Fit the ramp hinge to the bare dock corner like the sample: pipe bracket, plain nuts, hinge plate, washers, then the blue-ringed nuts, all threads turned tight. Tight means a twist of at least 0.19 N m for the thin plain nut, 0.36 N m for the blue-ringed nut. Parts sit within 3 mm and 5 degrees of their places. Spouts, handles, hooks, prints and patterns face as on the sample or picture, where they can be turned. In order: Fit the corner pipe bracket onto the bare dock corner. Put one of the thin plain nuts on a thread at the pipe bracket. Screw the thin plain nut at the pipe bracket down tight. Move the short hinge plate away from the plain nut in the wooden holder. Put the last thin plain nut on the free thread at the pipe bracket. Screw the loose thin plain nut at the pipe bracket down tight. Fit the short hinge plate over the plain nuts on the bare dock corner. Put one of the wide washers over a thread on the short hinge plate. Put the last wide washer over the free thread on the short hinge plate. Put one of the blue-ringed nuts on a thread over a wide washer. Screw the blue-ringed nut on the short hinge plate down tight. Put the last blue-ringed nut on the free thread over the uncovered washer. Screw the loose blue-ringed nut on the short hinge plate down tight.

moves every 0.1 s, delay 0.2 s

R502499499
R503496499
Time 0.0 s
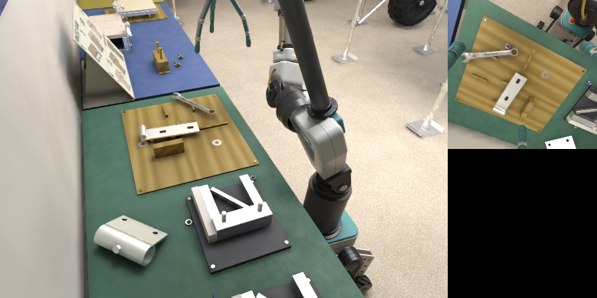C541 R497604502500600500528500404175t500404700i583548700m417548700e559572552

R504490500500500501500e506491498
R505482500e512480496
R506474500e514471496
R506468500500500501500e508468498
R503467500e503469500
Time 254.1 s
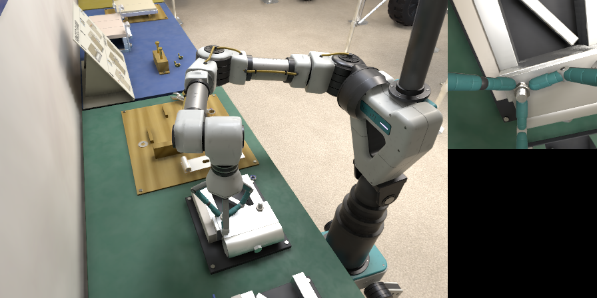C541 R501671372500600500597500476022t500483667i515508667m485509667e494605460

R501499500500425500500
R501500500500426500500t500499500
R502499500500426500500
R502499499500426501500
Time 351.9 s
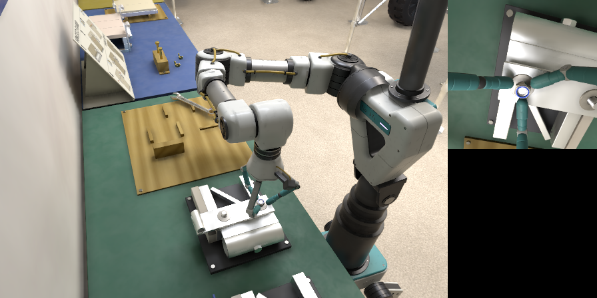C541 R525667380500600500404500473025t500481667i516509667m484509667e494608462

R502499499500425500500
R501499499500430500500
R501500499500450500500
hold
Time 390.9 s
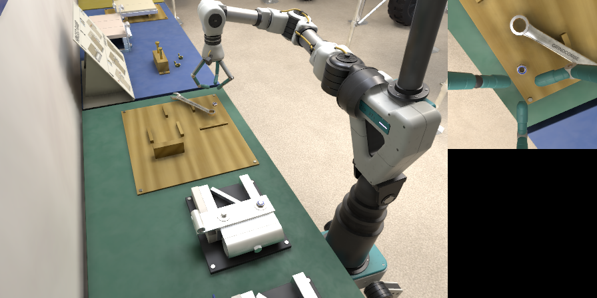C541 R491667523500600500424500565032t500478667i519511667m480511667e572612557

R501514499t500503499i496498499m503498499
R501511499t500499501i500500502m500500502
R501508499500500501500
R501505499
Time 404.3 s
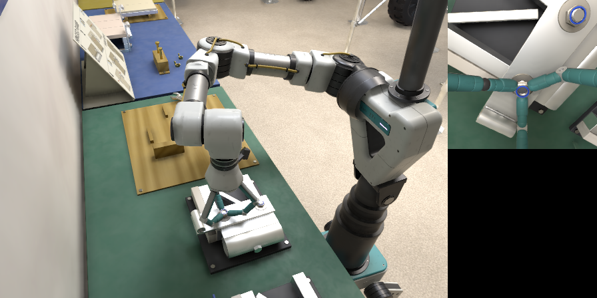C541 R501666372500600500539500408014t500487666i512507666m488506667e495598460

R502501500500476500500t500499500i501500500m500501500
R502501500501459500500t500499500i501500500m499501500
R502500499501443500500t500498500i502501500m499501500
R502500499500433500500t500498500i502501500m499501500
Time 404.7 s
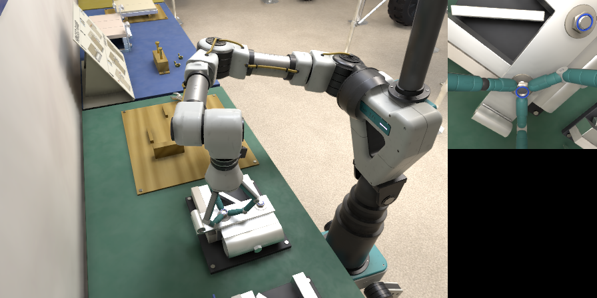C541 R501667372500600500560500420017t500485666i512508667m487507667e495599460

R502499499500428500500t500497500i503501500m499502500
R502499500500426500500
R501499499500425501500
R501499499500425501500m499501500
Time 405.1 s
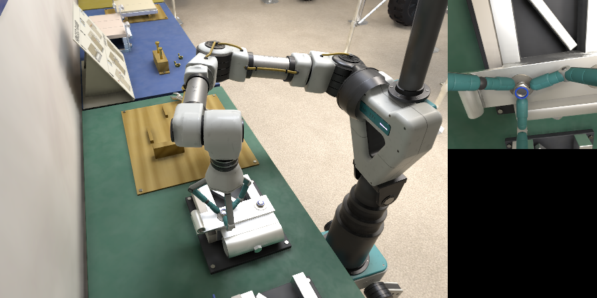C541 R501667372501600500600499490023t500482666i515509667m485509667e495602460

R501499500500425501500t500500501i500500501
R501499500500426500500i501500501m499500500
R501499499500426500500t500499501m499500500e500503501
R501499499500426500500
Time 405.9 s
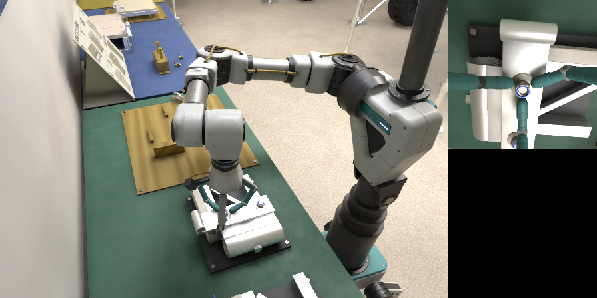C541 R501667372500600500487500599025t500481667i517509668m483510667e494605459

R501499500500426500500
R501499499500426500500
R501499499500425500500
R502499499500425501500
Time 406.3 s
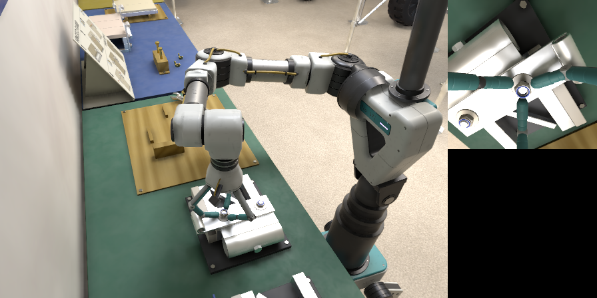C541 R501667372500600500415500552025t500481667i517509668m483510667e494606459

R501499500500425501500
R501499500500426500500
R501499500501426500500
R501499499501430500500
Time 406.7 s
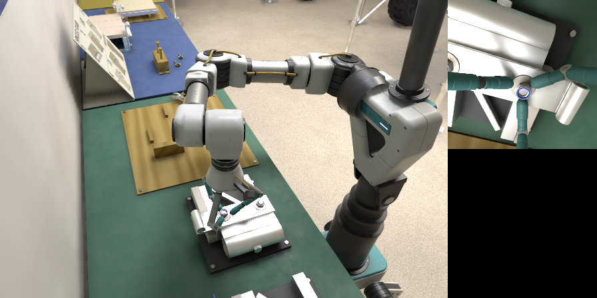C541 R501667372500600500406500466026t500481667i517509668m483510667e494608459

R502499499500450500500
R501499499500474500500
hold
hold
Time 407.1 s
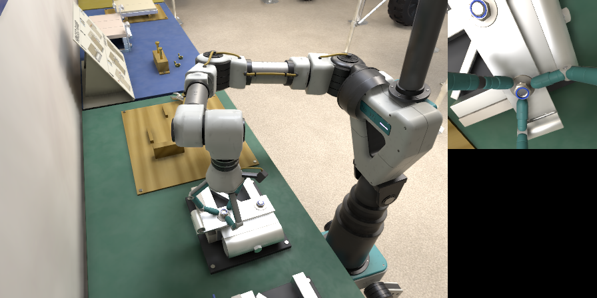C541 R501667372500600500446500416026t500481667i517509668m483510667e494608459

hold
R502499499500503500500t500503500i497499500m502499500
R502499499500509500500t500505500i496498500m504498500
R501499499500524500500t500505500i496498500m504498500e500497502
R501499499500541500500t500505500i496497500m504498500
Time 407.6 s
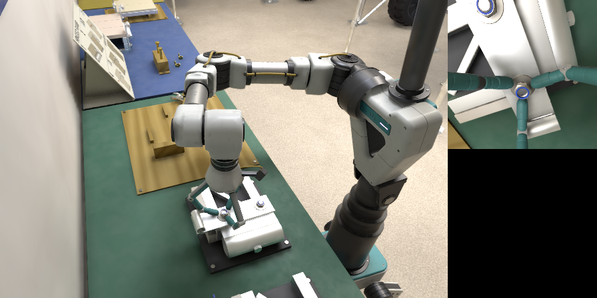C541 R501667372500600500446500416023t500483667i515509668m484509667e494608459

R501499500500557500500t500501500i496497500m500499500
R501499500500567500500t500502498i497499498m502498498
R501499500500572500500t500505496i494498496m506496496
R501499500500574500500t500508495i491496494m509494494
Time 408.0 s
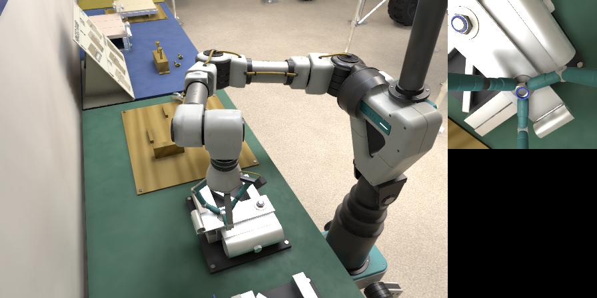C541 R501667372500600500412500453017t500486668i512506668m487509668e494607459

R502499500500574501500i490495494m509494495
R502499500500575500500m508494496
R502498500500575500500m507494496e500495502
R501498500500575500500
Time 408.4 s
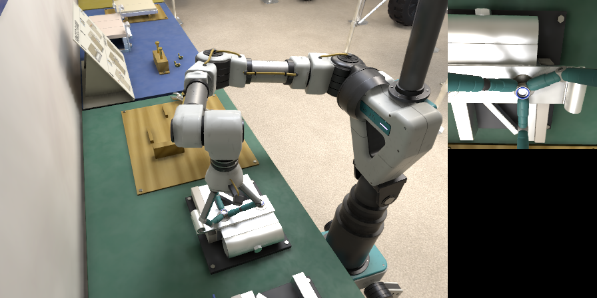C541 R501667372500600500408500538014t500487666i512506667m489508666e494607459

R502498500500574500500
R502498500500574501500
R502498500500574501500
R502498500500575501500
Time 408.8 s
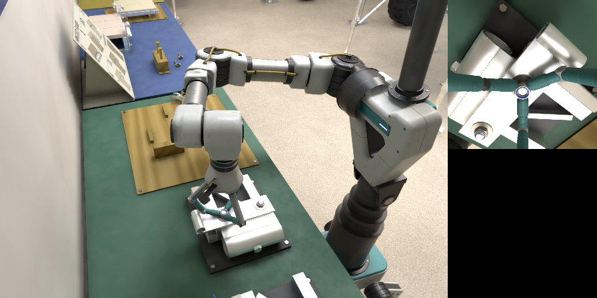C541 R501667372500600500472500596014t500487666i512506667m489507667e494605459

R502498500500575500500
R502498500500575500500
R502498499500574500500e501494502
R502498499500574501500
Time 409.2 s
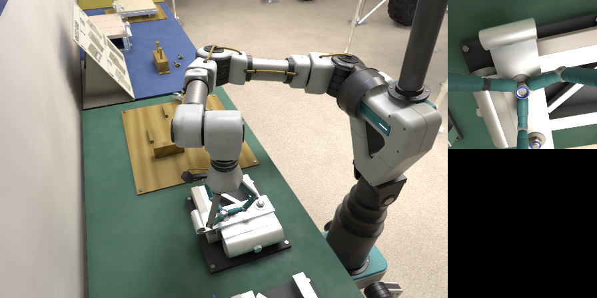C541 R501667372500600500558500582014t500486667i512506667m488507667e494604460

R502498499500574501500
R502499499500575501500
R502498499500575500500
R502498499500575500500
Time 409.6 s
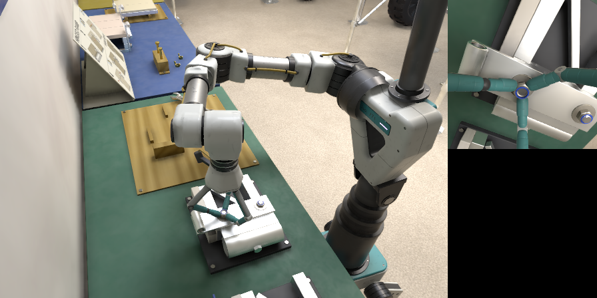C541 R501667372500600500600500506014t500487667i512506667m488507667e495602460

R502498499500574500500
R502498499500570501500
R502498499500550501500
hold
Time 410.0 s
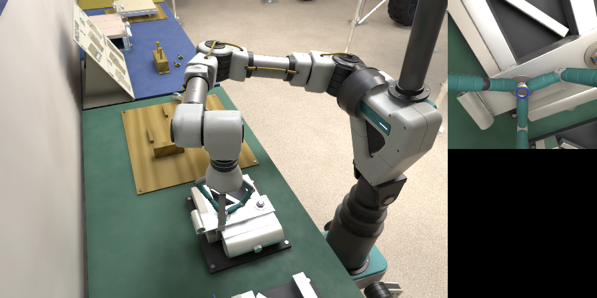C541 R501667372500600500567500426014t500487667i511506667m488507667e495600460

hold
hold
hold
R501498499500497500500t500505497i493497496m506496497
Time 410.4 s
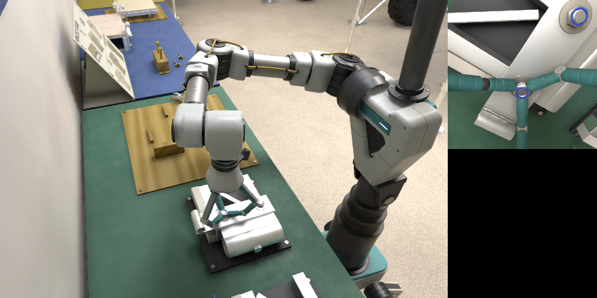C541 R501667372500600500540500408014t500487667i511506667m488507667e495600460

R501498499500492500500t500502499i498499499m502499499
R501498499500476500500t500499500i501500500m500501500
R501498499500459500500t500499500i501500500m499501500
R501499500500443500500t500498500i501501500m499501500e499504501
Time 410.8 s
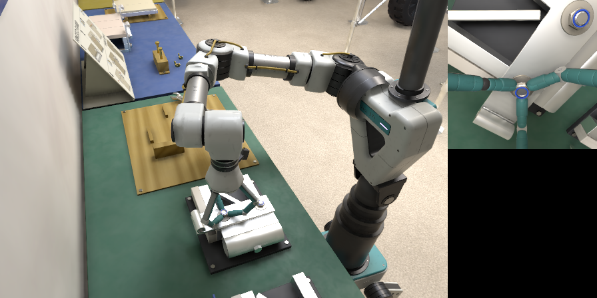C541 R501667372500600500549500413016t500485667i512507667m487507667e495600460

R502499500501433500500t500498500i502501500m498501500
R501499500501428500500t500497499i503501499m497502499
R502499499500426500500
R501499499500426500500t500499500i502501500m499501500
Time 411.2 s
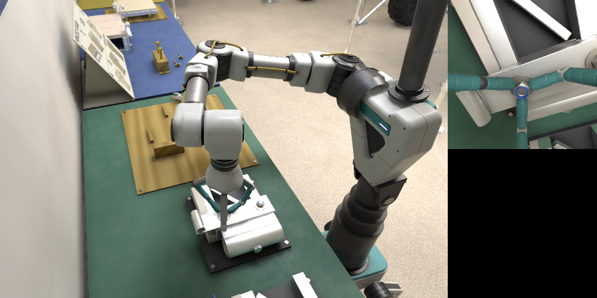C541 R501667372500600500595500469022t500482667i514508667m485508667e495601460

R501499500500426500500
R501499500500426501500t500500501
R501499499500425500500
R502499499500425500500e500503501
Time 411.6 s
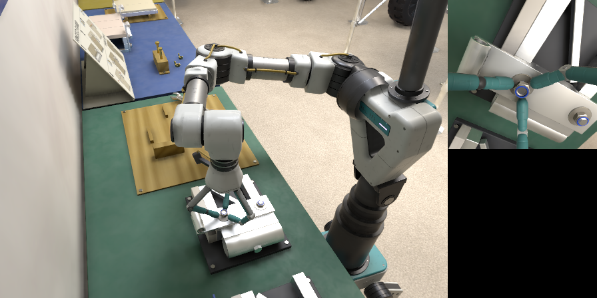C541 R501667372500600500584500554025t500481667i516509667m483510667e494603459

R501499499500425500500
R501499500500426500500
R501499500500426500500
R501499500500426500500
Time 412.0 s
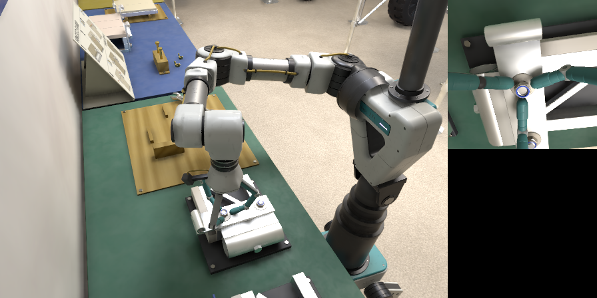C541 R501667372500600500509500600025t500481667i516509667m483510667e494604459

R501499499500425500500
R502499499500425500500
R501499499500426500500
R501499499500426500500
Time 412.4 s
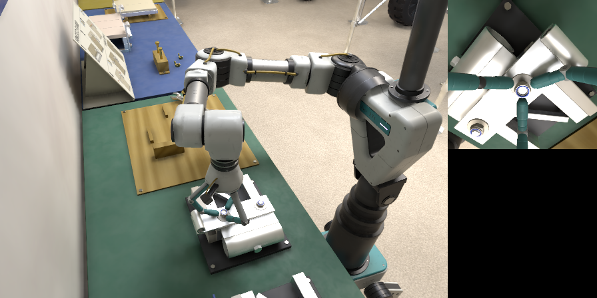C541 R501667372500600500428500569025t500481667i516509667m483510667e494606459

R501499500500426500500
R502499500500425500500
R501499500500425500500
R501499499500425500500e500501501
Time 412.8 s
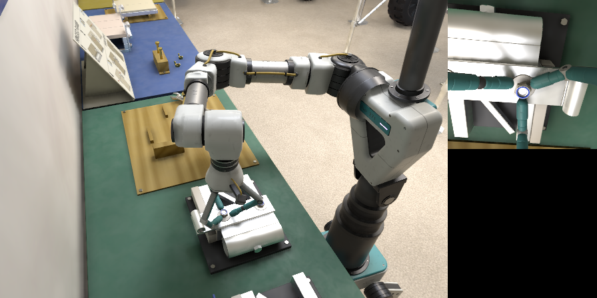C541 R501667372500600500401500487025t500481667i516509667m483510667e494608459

R501499499500430500500
R501499499500451500500
R501499499500475500500
hold
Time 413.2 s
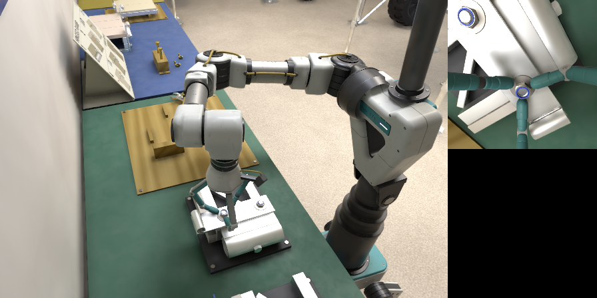C541 R501667372500600500441500419025t500481667i516509667m483510667e494608459

hold
hold
R502499500500503501500t500502500i498499500m502499500
R502499500500508501500t500505500i496498500m504498500
R501499500500524500500
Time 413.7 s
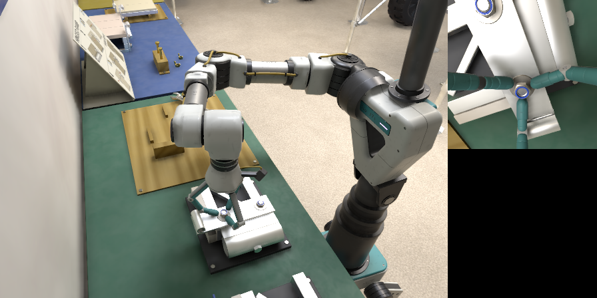C541 R501667371500600500447500415025t500481667i516509667m484509667e494608459

R501499499500541500500t500505500i496498500m504498500
R501499499500557500500t500501500i499500500m499500500
R501499499500567500500t500503498i496499498m502497498
R501499500500572500500t500505496i493497496m506495496
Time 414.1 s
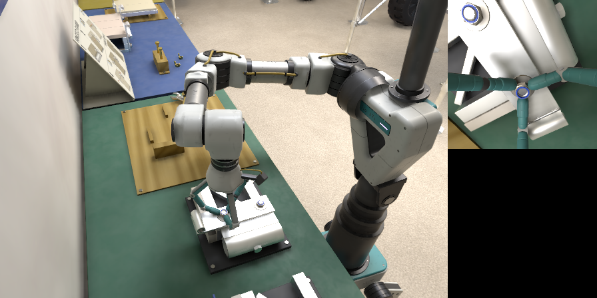C541 R501667372500600500423500437017t500486668i513507668m487508668e494608459

R501499500500574500500t500508495i490495494m510493494
R501499500500574500500t500507496i491495495m509494495e500496502
R501498500500574500500m508495496
R501498500500575500500
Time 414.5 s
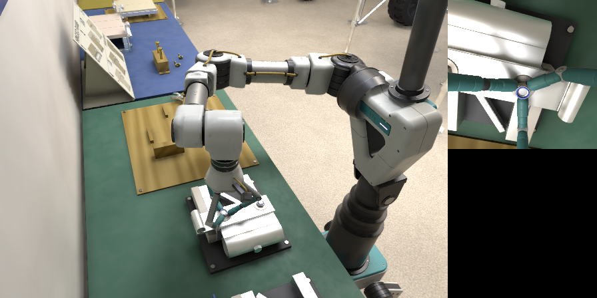C541 R501667372500600500401500517014t500487666i512506667m488507666e494607459

R502498500500575500500m507495496
R502499500500575500500
R502498500500574501500
R502498500500574501500
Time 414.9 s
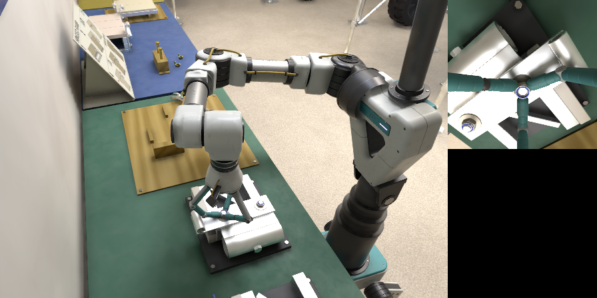C541 R501667372500600500452500588014t500487666i512506667m488507667e494606459

R502498500500574501500e500496503
R502499500499575500500
R502498500499575500500
R502498500500575500500
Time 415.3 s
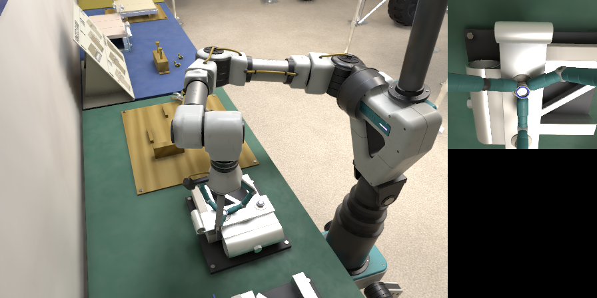C541 R501667372500600500538500593014t500487666i512506667m488507667e494604460

R502498500500574500500
R502499499500574500500e501494501
R502499500500574501500
R502498500500575501500
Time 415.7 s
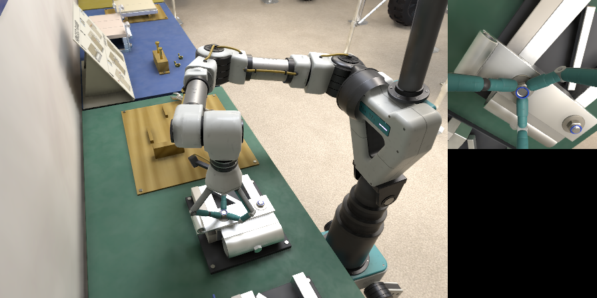C541 R501667372500600500596500528014t500487666i512506666m488507667e494603460

R502498499500575500500
R502498499500575500500
R502498499500570500500
R502498499500549500500
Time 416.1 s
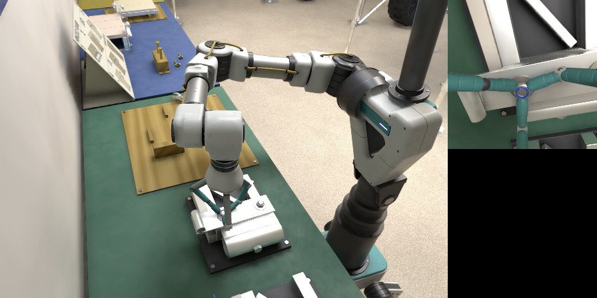C541 R501667372500600500582500442014t500487666i512506666m488507667e495601460

R502498499500526500500
hold
hold
hold
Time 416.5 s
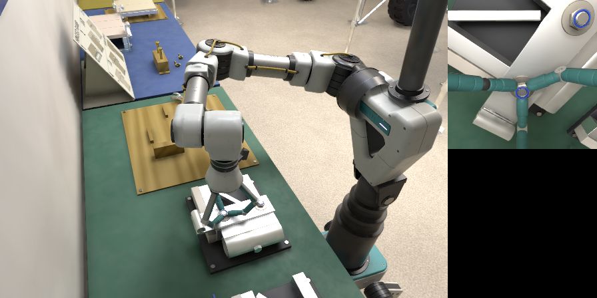C541 R501667372500600500540500408014t500487666i511506666m488507667e495600460

R502498499500497501500t500505497i494497497m506497497
R502497499500491501500t500502499i498499499m502499499
R502497499500476500500t500499500i501500500m499500500
R501497499500459500500t500499500i501500500m499501500
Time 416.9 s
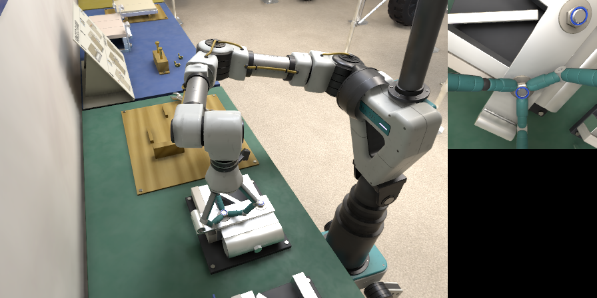C541 R501667372500600500541500409015t500486667i511506667m487507667e495600460

R501498500500443500500t500498500i502501500m499501500
R501499500500433500500i502501500m498502500
R501500500500428500500t500498499i503501499
R501500499500426500500t500498499e500503500
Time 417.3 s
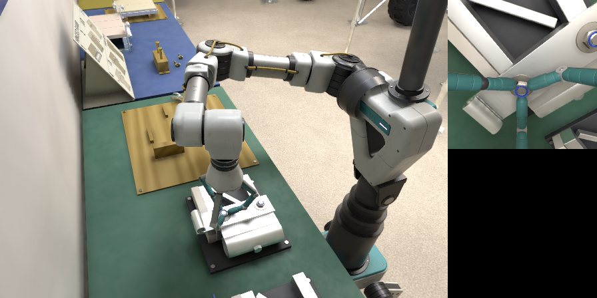C541 R501667372500600500580500440019t500484667i513507667m485508667e495601460

R501499499500425501500i501501500
R501499499500425501500i501501501
R501499500500426501500t500500501
R501500500500426500500i501501501
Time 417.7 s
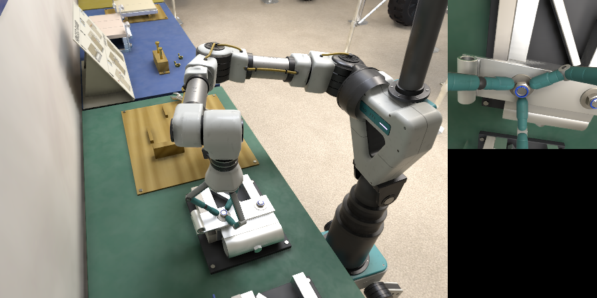C541 R501667372500600500597500524024t500482666i516508666m484509667e495602460

R502499500500426500500t500500501
R502499499500425500500
R501499499500425501500
R501499499500425501500
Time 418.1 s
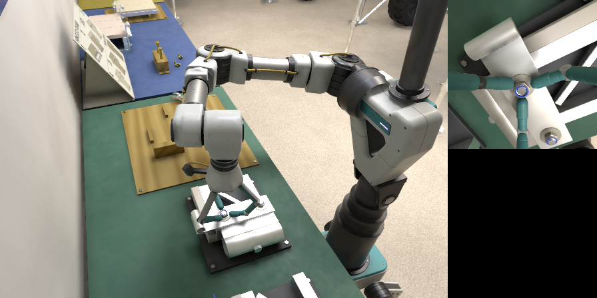C541 R501667372500600500542500591025t500481667i517509668m484509667e494604460

R501499499500426500500
R501499499500426500500
R501499499500426500500
R501499500500425500500
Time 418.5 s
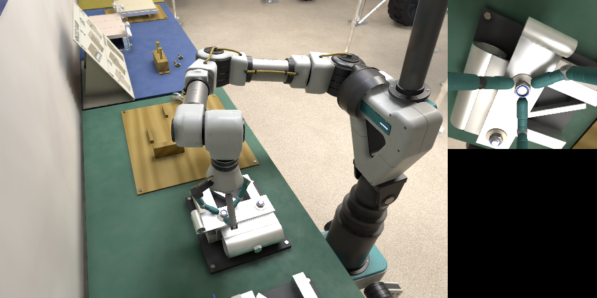C541 R501667372500600500455500589025t500481667i517509668m484509667e494606459

R502499500500425500500
R501499500500426500500
R501499499500426500500
R501499499500426501500
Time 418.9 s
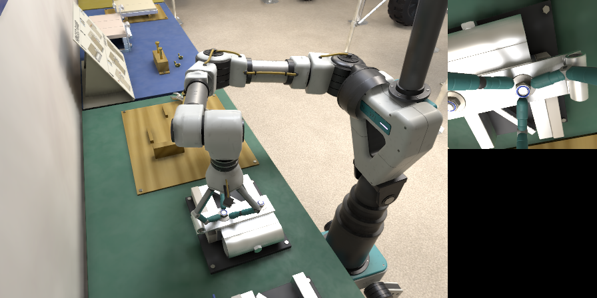C541 R501667372500600500402500521025t500481667i517509668m484509667e494608459

R501499499500425501500
R501500500500429500500
R501500500501450500500
hold
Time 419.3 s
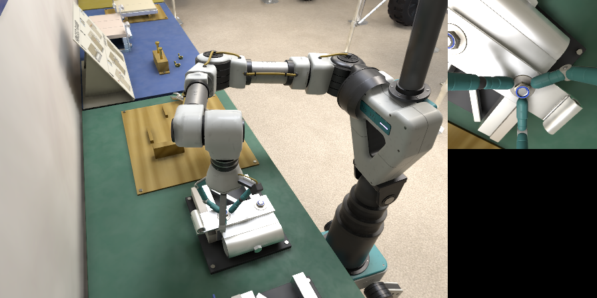C541 R501667372500600500423500437025t500481667i517509668m484509667e494609459

hold
hold
R502499499500500500500
Rt500503500i497499500m502499500
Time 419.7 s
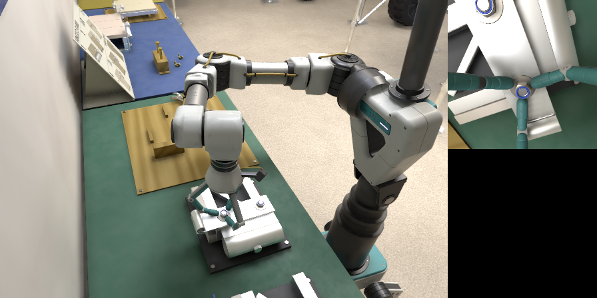C541 R501667372500600500447500415025t500481667i517509668m484509667e494609459

R502499499500503500500t500505500i495498500m504498500
R501498500500508500500t500505500i496498500m504498500e500497502
R501498500500524500500t500505500i496497500m501500500
R501499499500541500500t500501500i500499500
R501499499500557500500t500503497i496498497m504497497
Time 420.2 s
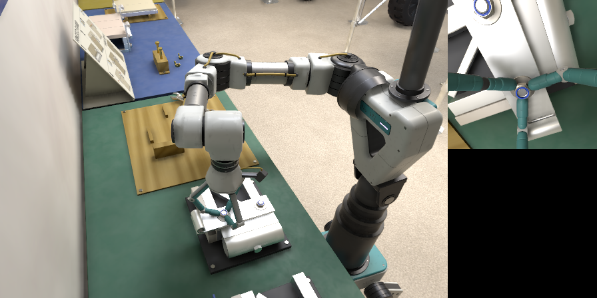C541 R501667372500600500442500418017t500486668i513508668m487508668e494608459

R501499499500567501500t500505496i492497495m507494496
R501499500500572501500t500506496m507494496
R501498500500574501500i491496495m507495496
R501498500500574500500t500507496m508495495
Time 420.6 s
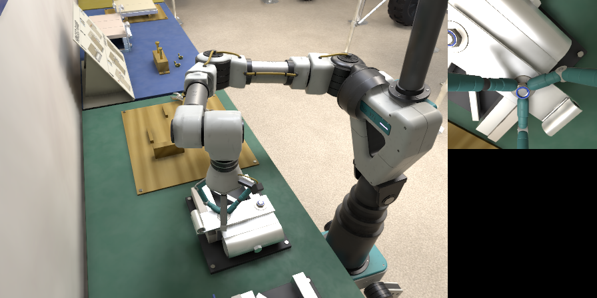C541 R501667372500600500404500473015t500487667i512507667m488508667e494607459

R501498500500575500500i490495494m508494495e500496502
R501498500500575500500i490496495
R501498500499575500500
R502498500499574500500m508495496
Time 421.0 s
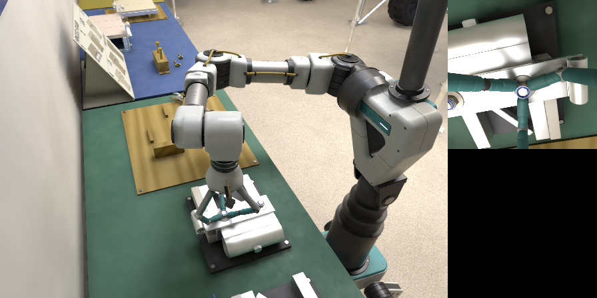C541 R501667372500600501418500558014t500487667i512506667m488507667e494606459

R502498500500574501500
R502498500500575500500
R502498500500575500500
R502498500500575500500e500496502
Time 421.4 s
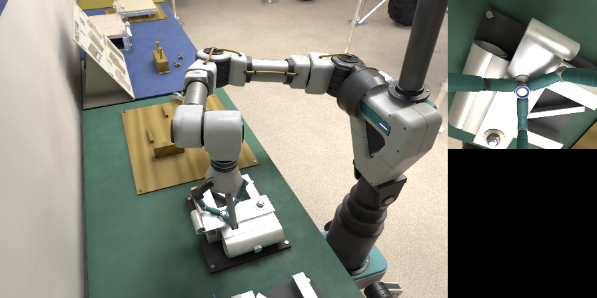C541 R501667372500600500494500600014t500487667i512506667m488507667e494605459

R502498500500574500500
R502498500500574501500
R502497500500574501500
R502497499500575500500
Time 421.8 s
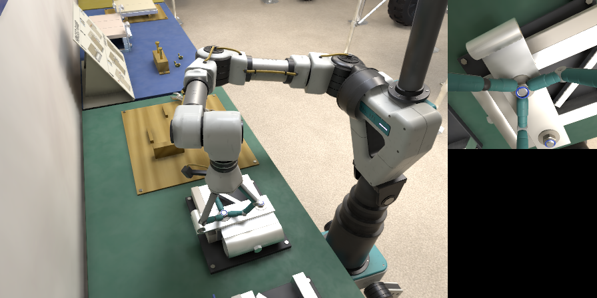C541 R501667372500600500574500567014t500487667i512506667m488507667e494604460

R502498499500575500500
R502498499500575500500e501493501
R502498499500574501500
R502497499500574501500
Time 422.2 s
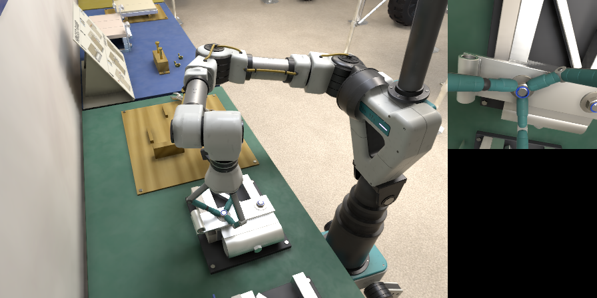C541 R501667372500600500599500483014t500487667i511507667m488507667e494602460

R502497499500570500500
R502497499500550500500
R502497499500526500500
Rt500506497i492497495m507495495
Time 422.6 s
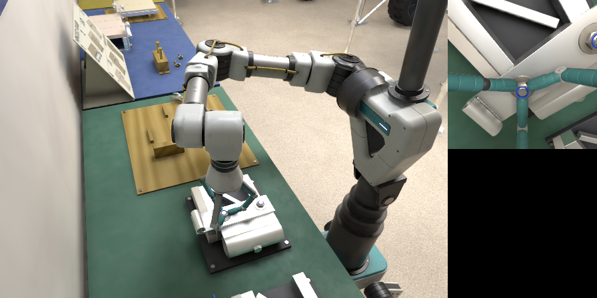C541 R501667372500600500552500414014t500487667i511507667m488507667e495600460

Rt500505498i494498497m505496497
hold
hold
Ri494497496
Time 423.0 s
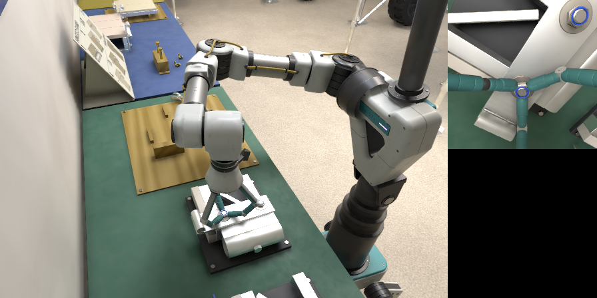C541 R501667372500600500539500408015t500486667i511507667m487507668e495600460

R501498499500499500500t500503499i497499498m503498498
R501497499500496500500t500500499i499500500m501500500
R501497499500485500500t500499500i501501500m499500500
R502497499500468500500t500498500i501501500m499501500
R502498500500450500500i502501499m498501499
